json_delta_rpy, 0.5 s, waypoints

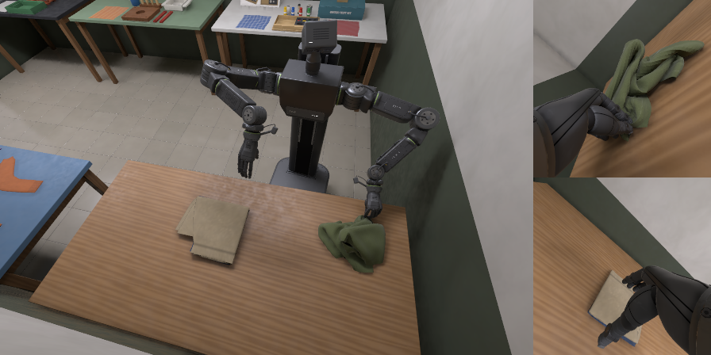R 557 -114 291, 0 0 -100, 100 0 0, 81, tips 13 -10 103, 18 89 104, 3 90 105, -11 90 102, -24 88 86. L 491 393 24, 33 6 -94, -93 -16 -34, 0, tips 14 -34 106, 20 -42 106, 2 -39 106, -11 -38 102, -23 -39 92. Base. Camera 1081 147 1045, -53 -21 -82, -31 95 -4

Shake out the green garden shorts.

{"right": {"position": {"x": -0.1, "y": 0.1, "z": 0.1}, "rotation": {"roll": 0.1, "pitch": -0.1, "yaw": 0.0}}, "left": {"position": {"x": 3.6, "y": -5.4, "z": 55.2}, "rotation": {"roll": -0.2, "pitch": 0.4, "yaw": 0.0}, "thumb": {"thumb_x": 1.7, "thumb_y": -27.1, "thumb_z": -11.7}, "index": {"index_x": -4.1, "index_y": 11.6, "index_z": -5.3}, "middle": {"middle_x": 1.9, "middle_y": 6.8, "middle_z": -3.9}, "ring": {"ring_x": 0.0, "ring_y": -0.6, "ring_z": 0.1}, "little": {"little_x": 0.1, "little_y": -0.8, "little_z": 0.0}}, "base": {"forward": -0.1, "left": 0.1, "turn_left": 0.0}}
